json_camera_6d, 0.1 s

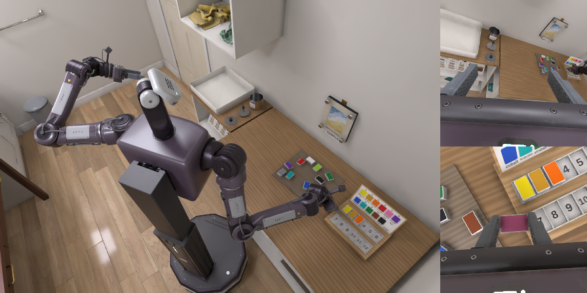R 531 270 1227, 62 38 69, 22 76 -62, 44. L -381 -338 1242, 89 5 45, 40 39 -83, 110. Base. Camera 1260, -11 -62 -78
{"right": {"position": [0.531, 0.270, 1.227], "rotation": [0.755, -0.531, -0.383, 0.217, 0.755, -0.618], "gripper": 0.044}, "left": {"position": [-0.381, -0.338, 1.242], "rotation": [0.219, -0.919, -0.329, 0.402, 0.392, -0.828], "gripper": 0.110}, "base": [0.000, 0.000, 0.000]}

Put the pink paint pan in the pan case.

{"right": {"position": [0.568, 0.289, 1.206], "rotation": [0.771, -0.362, -0.524, -0.051, 0.785, -0.617], "gripper": 0.039}, "left": {"position": [-0.381, -0.338, 1.241], "rotation": [0.219, -0.919, -0.329, 0.402, 0.392, -0.827], "gripper": 0.110}, "base": [0.000, 0.000, 0.000]}
